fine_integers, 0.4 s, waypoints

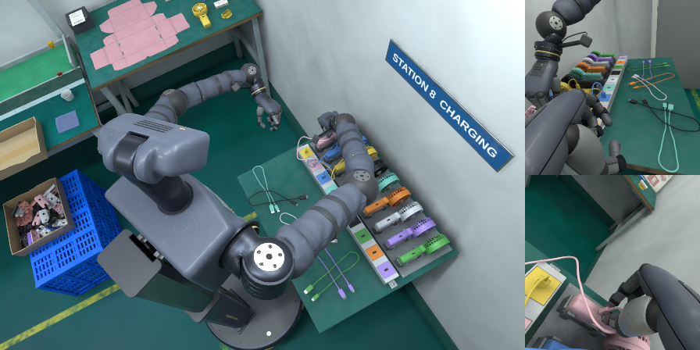R 646 25 93, 11 -4 -99, 39 92 0, 0, tips 15 39 125, 16 55 126, 6 44 66, -10 41 58, -21 40 52. L 492 193 155, -48 -24 -84, -13 97 -20, 11, tips 17 -29 106, 17 -66 108, 6 -44 74, -10 -40 66, -22 -39 60. Base. Camera 19 -386 1224, 26 39 -88, 65 -75 -14
64636,2508,9345,5947,29682,-349,0,1489,3907,12467,1607,5475,12592,632,4407,6563,-973,4060,5785,-2127,4008,5246,49223,19337,15531,995,-26002,3160,1086,1724,-2885,10630,1736,-6569,10796,638,-4373,7400,-1023,-4004,6605,-2177,-3875,5972,0,0,0

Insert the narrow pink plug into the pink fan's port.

64554,2309,8779,6274,29617,-343,0,1889,7375,10676,2303,2091,10692,634,4511,6268,-1051,4133,5713,-2109,4067,5178,49219,19325,15530,995,-26002,3159,1122,1756,-2814,10583,1728,-6603,10789,635,-4399,7355,-1031,-4017,6530,-2125,-3923,5940,1,-1,-1
